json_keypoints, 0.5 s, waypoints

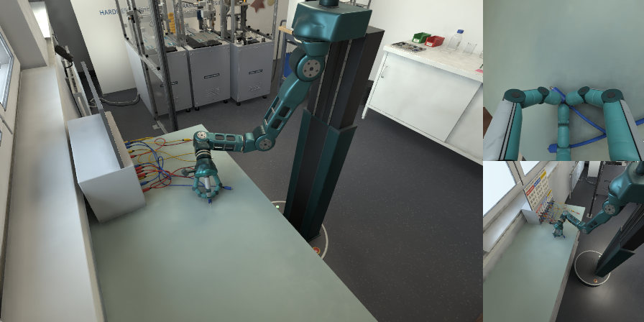R 500 25 7, 18 56 -81, -25 -77 -59, 10, tips 0 -13 137, 11 6 136, -12 7 136. Base. Camera 753 686 792, -40 -65 -64, -86 50 2
{"arm": {"points": [478.4, -41.6, 103.9, 503.6, 36.8, 15.4, 496.3, 14.0, -1.9], "thumb": [0.0, -12.8, 136.7], "index": [11.2, 6.5, 136.0], "middle": [-11.8, 6.8, 136.1]}, "base": [0.0, 0.0, 0.000]}

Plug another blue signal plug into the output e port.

{"arm": {"points": [478.7, -41.7, 109.8, 502.1, 33.2, 18.5, 497.3, 17.7, 6.7], "thumb": [0.0, -8.2, 134.0], "index": [4.9, 3.1, 132.6], "middle": [-6.6, 3.5, 132.9]}}
